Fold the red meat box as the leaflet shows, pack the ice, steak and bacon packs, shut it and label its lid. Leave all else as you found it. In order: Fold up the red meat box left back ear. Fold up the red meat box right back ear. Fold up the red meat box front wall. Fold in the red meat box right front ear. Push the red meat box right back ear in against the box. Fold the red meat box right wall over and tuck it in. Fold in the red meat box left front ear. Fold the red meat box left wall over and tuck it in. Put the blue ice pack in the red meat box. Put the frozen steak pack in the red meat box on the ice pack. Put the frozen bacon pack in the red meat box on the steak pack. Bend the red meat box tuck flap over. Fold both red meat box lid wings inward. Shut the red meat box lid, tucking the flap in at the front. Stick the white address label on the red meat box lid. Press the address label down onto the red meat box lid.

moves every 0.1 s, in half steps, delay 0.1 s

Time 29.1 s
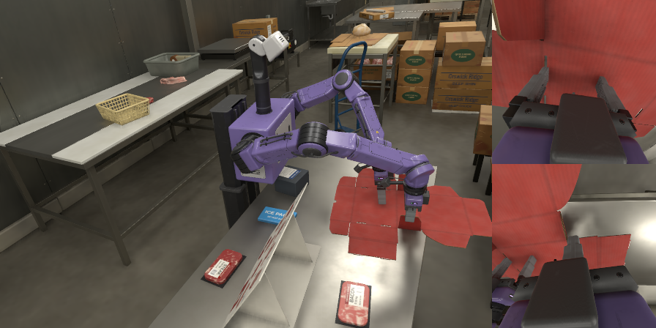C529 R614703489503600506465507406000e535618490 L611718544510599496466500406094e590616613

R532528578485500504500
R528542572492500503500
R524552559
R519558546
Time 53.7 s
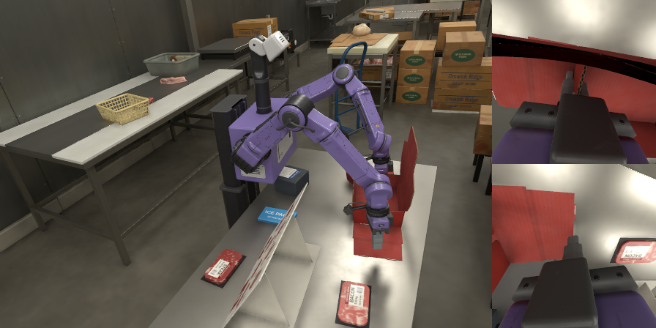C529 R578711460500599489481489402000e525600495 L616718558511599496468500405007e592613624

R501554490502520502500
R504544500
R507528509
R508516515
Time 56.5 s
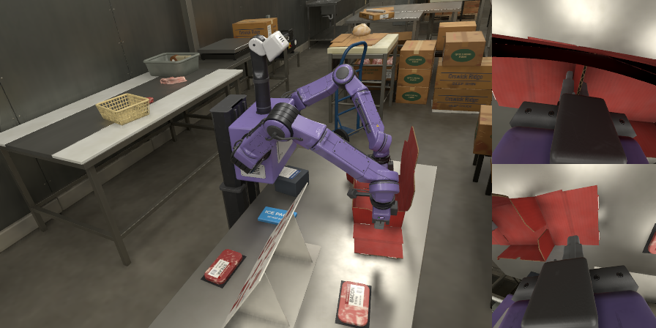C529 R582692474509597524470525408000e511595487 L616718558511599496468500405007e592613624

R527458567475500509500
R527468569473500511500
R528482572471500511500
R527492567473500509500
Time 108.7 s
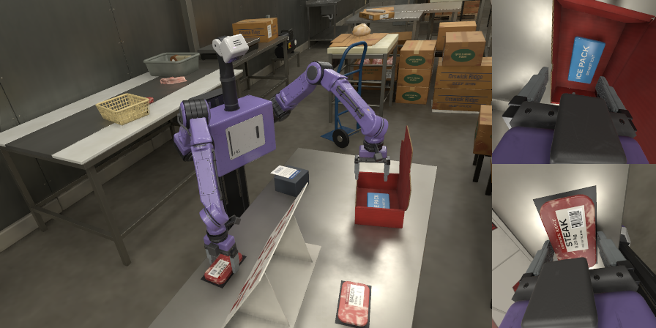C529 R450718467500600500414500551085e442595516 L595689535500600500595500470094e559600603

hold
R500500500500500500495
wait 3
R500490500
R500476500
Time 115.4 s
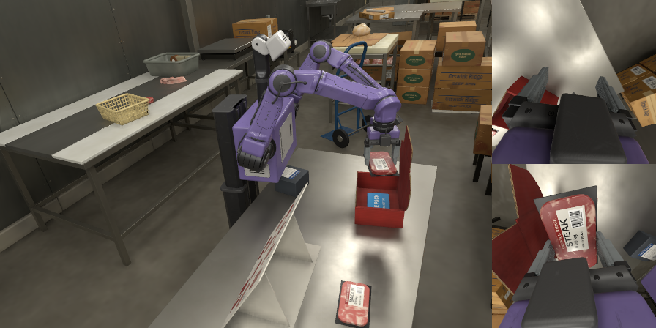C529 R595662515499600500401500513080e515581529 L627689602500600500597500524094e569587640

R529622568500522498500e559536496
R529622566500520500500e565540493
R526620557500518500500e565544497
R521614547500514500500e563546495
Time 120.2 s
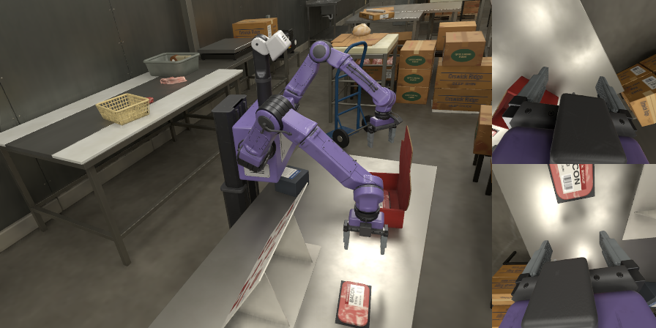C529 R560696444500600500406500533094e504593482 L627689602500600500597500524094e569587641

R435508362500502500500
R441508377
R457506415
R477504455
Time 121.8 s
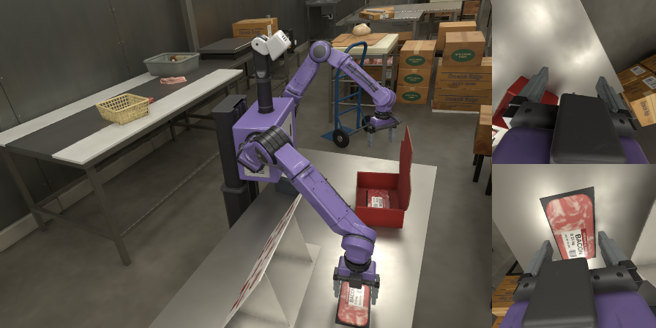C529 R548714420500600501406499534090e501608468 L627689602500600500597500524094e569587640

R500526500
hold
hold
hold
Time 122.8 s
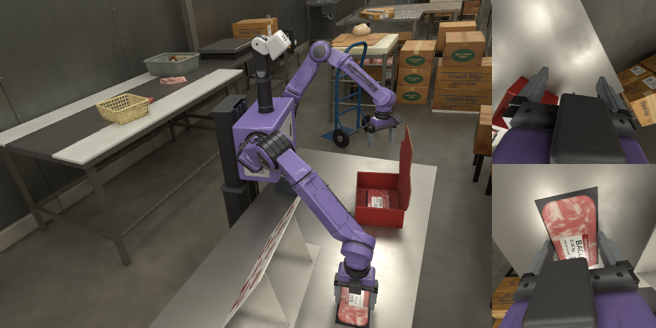C529 R548718420500600500406500534085e502611466 L627689602500600500597500524094e569586640

hold
R500500500500500500495
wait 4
R500490500
R500470500
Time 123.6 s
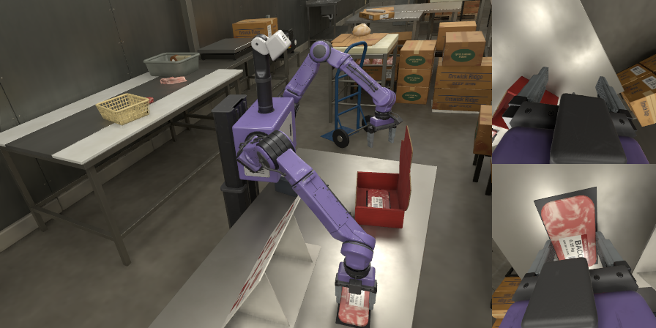C529 R548718420500600500406500534080e502611466 L627689602500600500597500524094e569586640

R500440500
R500408500
R500386502
R502374504e468446533
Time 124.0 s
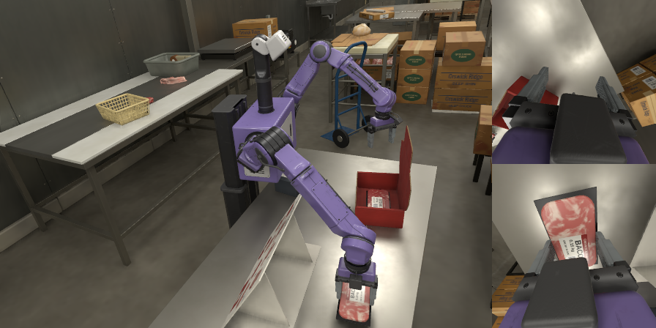C529 R548712420500600500406500534080e501607468 L627689602500600500597500524094e569586640

R510384523
R526406555
R542438591500498500500
R556466617e516450556
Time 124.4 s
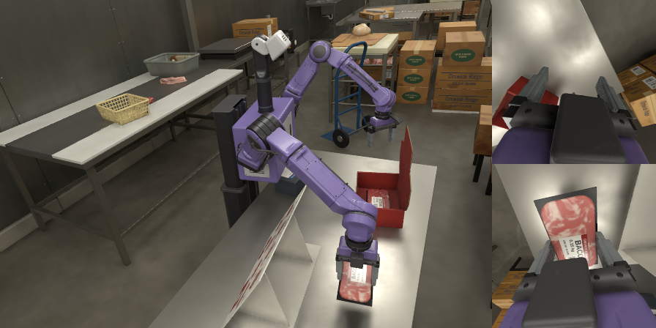C529 R550692424500600500406500534080e497596476 L627689602500600500597500524094e569587640

R562486632e524458555
R564496636e530464556
R563500638500498500500e536468556
R563500638e538472556
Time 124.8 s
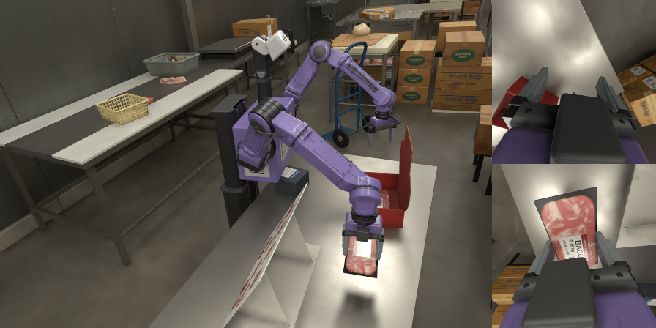C529 R560690443500600500406500533080e502590485 L627689602500600500597500524094e569587640

R563500638
R565500638502498500500
R565500638
R565500638502498500500
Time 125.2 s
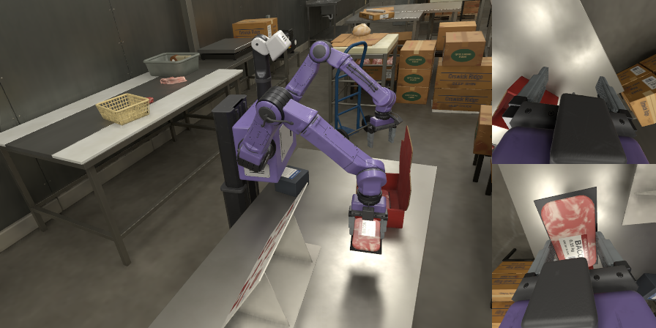C529 R569690462500600499405500533080e507587492 L627689602500600500597500524094e569587640

R563500638e546492561
R563500638e546496559
R563500638500498500500e546500559
R565500638
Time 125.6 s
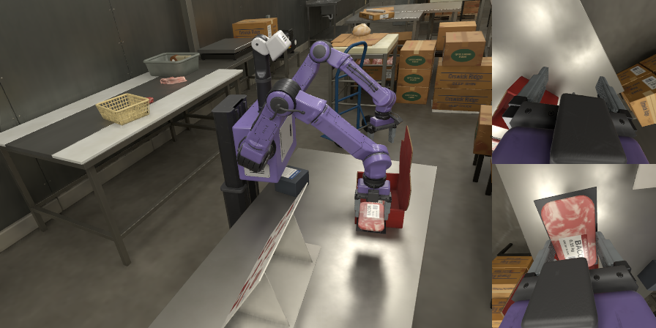C529 R580690486500600500405500532080e516585504 L627689602500600500597500524094e569587640

R565500638
R565500638502498498500
R565500638502498498500
R565500638
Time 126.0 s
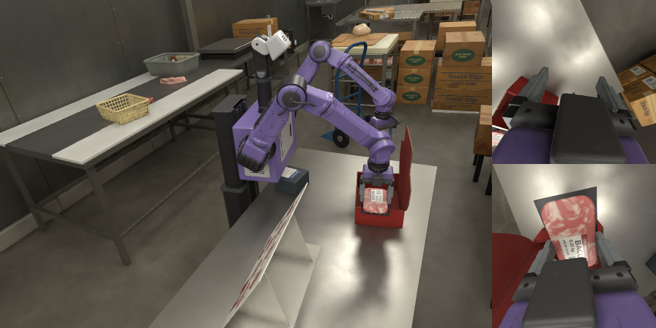C529 R591690507499600500405500531080e524587515 L627689602500600500597500524094e569587640

R561512627
R550530610500498500500e549534550
R537554581e549540533
R521574545e546540519
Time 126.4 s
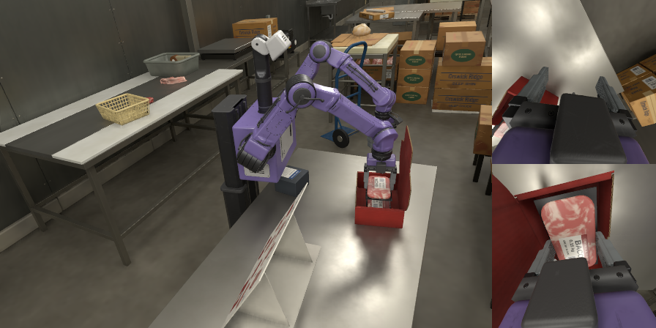C529 R600693526499600500405499530080e532591524 L627689602500600500597500524094e569587640

R510580519
R504574504
R500560500
R500544498
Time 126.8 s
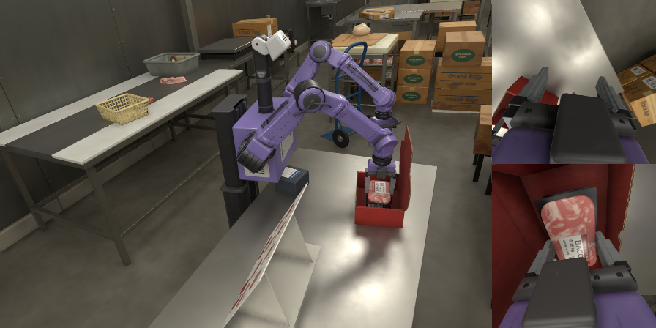C529 R602704530499600500405499530080e538597526 L627689602500600500597500524094e569587640

R498528500
R500514500
hold
hold
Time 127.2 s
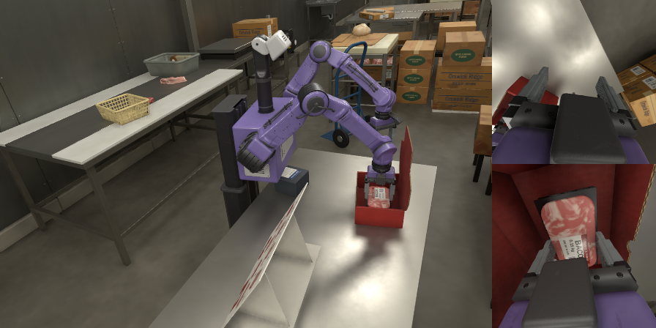C529 R602709530500600500405500530080e539599526 L627689602500600500597500524094e569587640

hold
R500500500500500500514 L503476470475510503460
R500494500 L507452438453518509460
R500464500 L512428411430526513460
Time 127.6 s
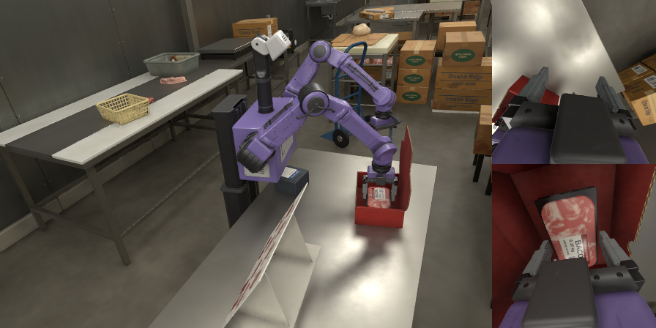C529 R602709530500600500405500530094e539599526 L627688601499600496597502522080e569587641

R498428500500498498500 L513418403422528514485
R491400489504492496500 L513412403418530513500e547568606
R479394472509480495500 L511408401418528511500e550578592
R460412441517462492500 L511404401417528509500
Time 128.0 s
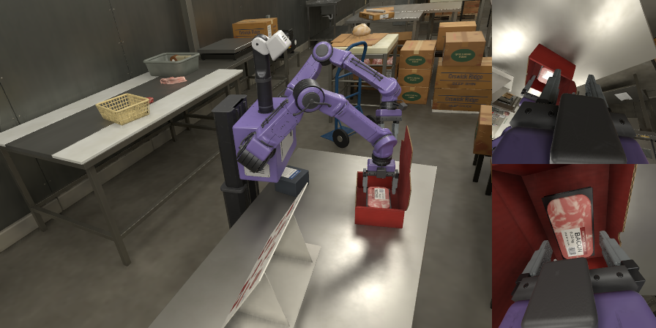C529 R601697529501600501404501527094e533592524 L629674584487587453599515501050e577596661

R443438415526444487500 L513404401415524505500
R441456393530430481500e405488323 L515402403413522503500
R446464383533422477500 L514402405413518501500
R463460375533422473500 L514400407414518499500
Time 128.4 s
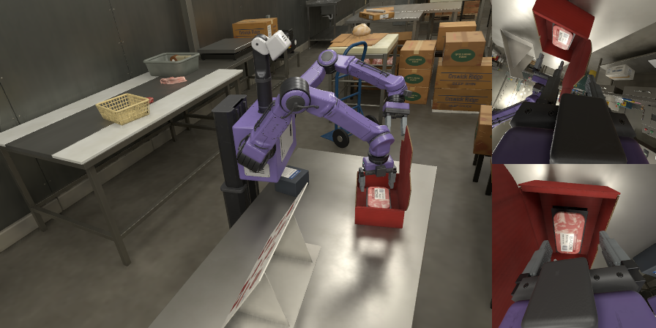C529 R593688515507598517400508495094e518588500 L631659569477559423597514482050e584609668

R478454373531422471500 L512404409416516499500
R490450370530426467500 L506428410432512499500
R496448369528426463500 L495456413452508501500
R500450367527428459500 L487484420472504501500
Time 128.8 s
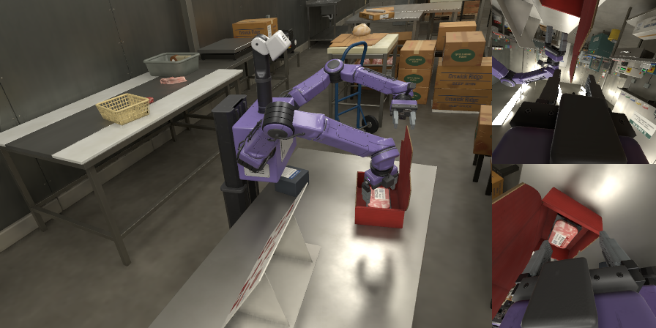C529 R590681498512593535411525463094e508595481 L632647557471529409596505471050e590618667

R504452368525430454500 L482500430
R520460371524432450500 L482506440
R541472378524434446500 L484510448
R562484392522440446500 L490508465
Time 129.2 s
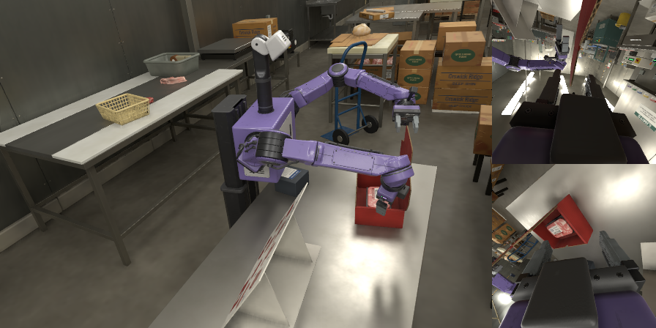C529 R592673475518582555444554437094e503612466 L629647545470521407595503470050e593621660

R575494404520446448500
R568500429517458458500
R547502459 L498500500
R524502484505486487500
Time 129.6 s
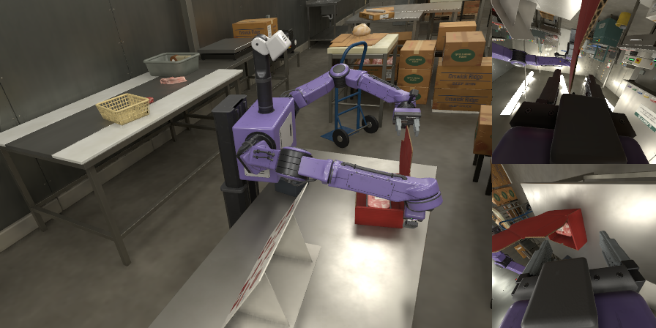C529 R602672462521571567476570433094e518626466 L629648542470521407595503470050e594621658

R508500499501496494500
hold
R502500502
hold
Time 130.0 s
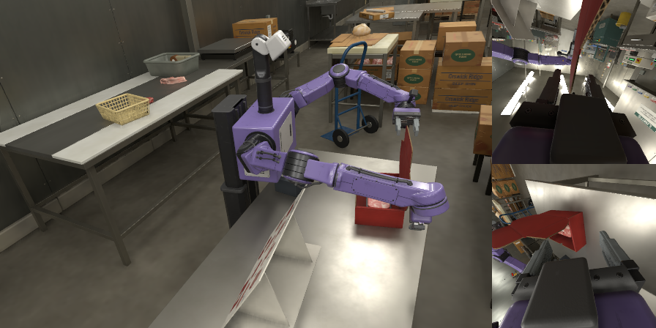C529 R603672461521570568479571433094e519627467 L628647542470521407595503470050e594621658

L500500500500500500460
L500500500500500500460
L500500500500500500467
hold
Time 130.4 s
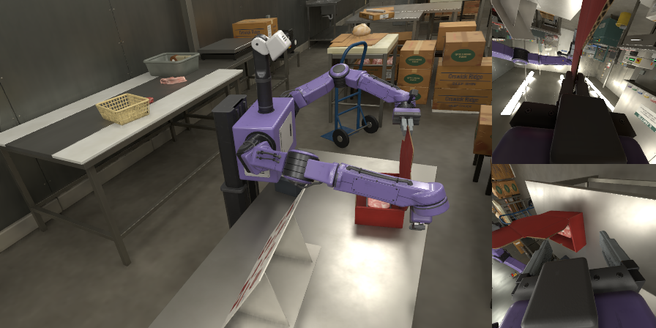C529 R603673461521570568479571433094e519627467 L628648542470521407595503470008e594621658

hold
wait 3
L492500503497500488500
L477502508492500467500
L460504512484500448500
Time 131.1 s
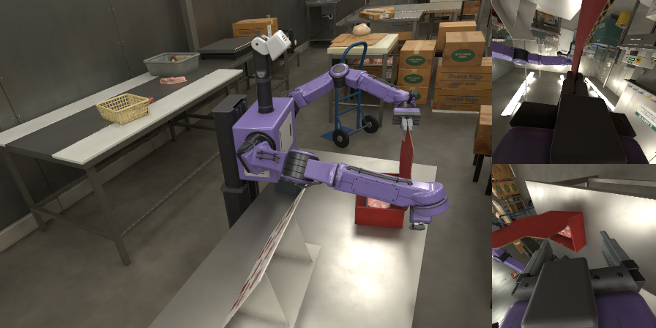C529 R603673461521570568479571433094e519627467 L627648542471521407595498470007e593621659

L450506515481500436500
L448510516480500429500
L450514515478500427500
L456518515478500427500
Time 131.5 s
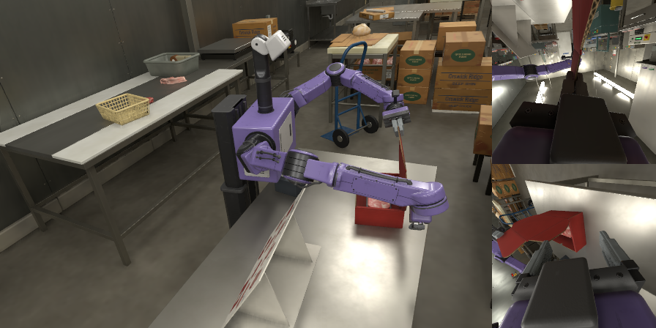C529 R603672461521570568479571433094e519627467 L620648545479520404589463473007e591623669

L460520514478502425500
L467522510478502427500
L471524509476502427500
L477526508476502427500
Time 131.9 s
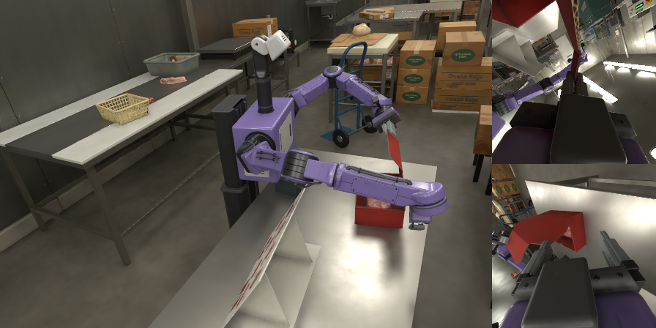C529 R603672461521570568479571433094e519627467 L614651546485515402567429479007e590629676

L481528506478502427500e499578528
L485528504478502427500
L489530505478502427500
L492530503478500427500
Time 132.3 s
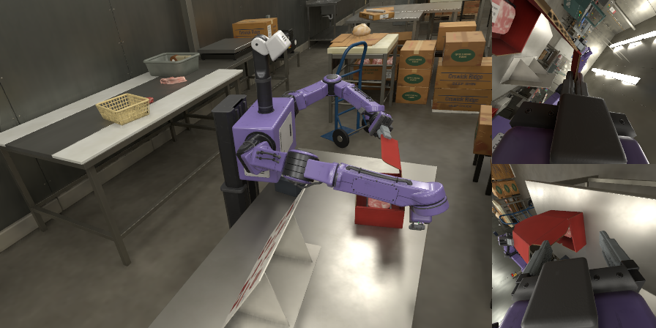C529 R603672461521570568479571433094e519627467 L611655547489508401535407489007e589641680

L496530502478500427500
L498532502478500427500
L500532500478500427500
L504532498480500427500
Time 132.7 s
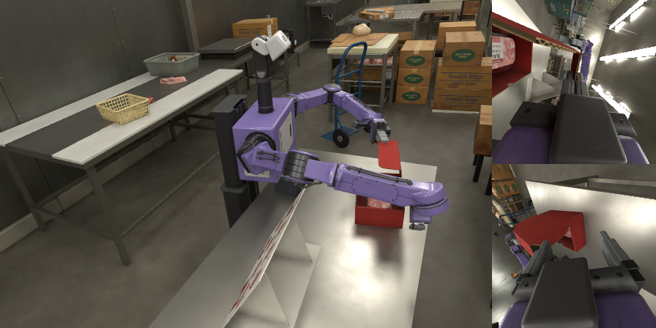C529 R603672461521570568479571433094e519627467 L610660548491499400497400501007e588654682

L506530499480500427500
L508530497480500429500
L510528497478500429500
L513526495478500427500
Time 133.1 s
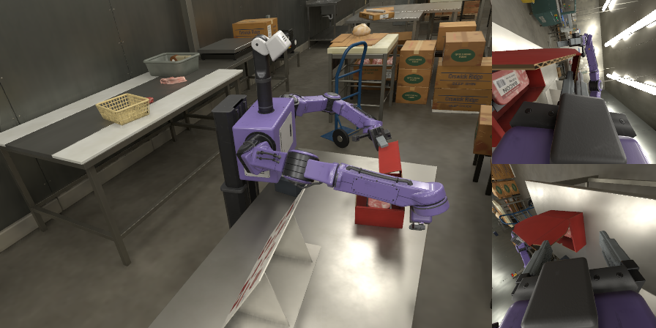C529 R603673461521570568479571433094e519627467 L611664547489491401461409513007e587664680

L517526496478500427500
L515520496482498440500
L510514497488498459500
L504506498494498479500
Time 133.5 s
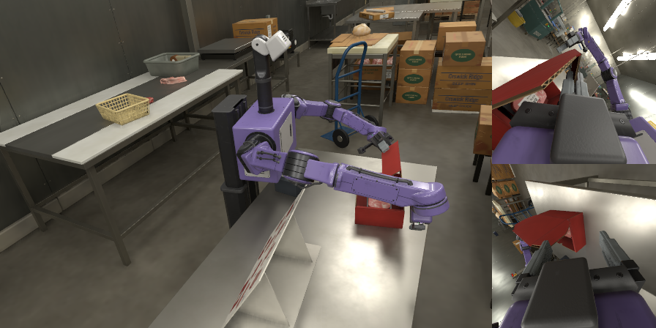C529 R603673461521570568479571433094e519627467 L613668547485486402435427521007e587670677

hold
hold
hold
R500500500500500500460 L497490506507502525534
R500500500500500500460 L497482512517502550500
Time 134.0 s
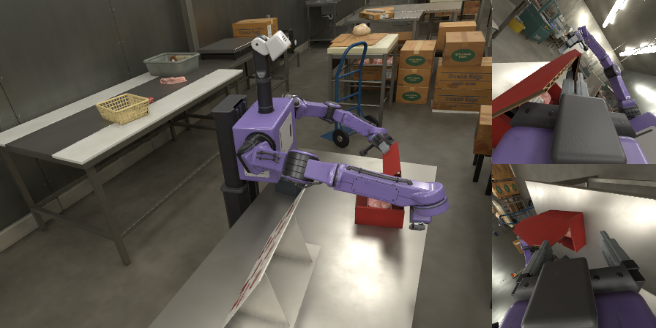C529 R603673461521570568479571433094e519627467 L613668547484485402431431522011e587672676

R500500500500500500460 L498474522524504573500
R500500500500500500460 L503470530527502583500
R500500500500500500460 L508466541527500585500
R500500500500500500477 L515466550527500583500
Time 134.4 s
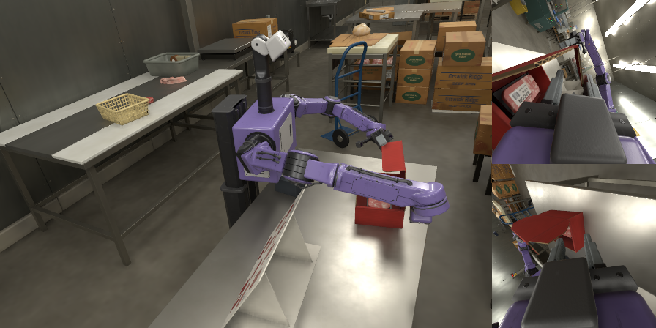C529 R603673461521570568479571433012e520627467 L613664550487492401461409513041e587661682

L527472569530500572500
L539484585538504556500
L559506587553508528500e485420525
L574528580568514505500e505426494
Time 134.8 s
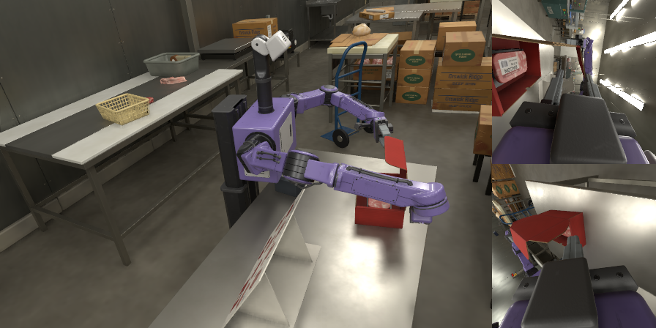C529 R603673461521570568479571433000e520627467 L617660560488504401497400496041e584648688

L587546572580520487500
R501500506 L593556568585522479500
R508500541500502500500 L597558569587524477500
R512500576e473476493 L593552568583522477500
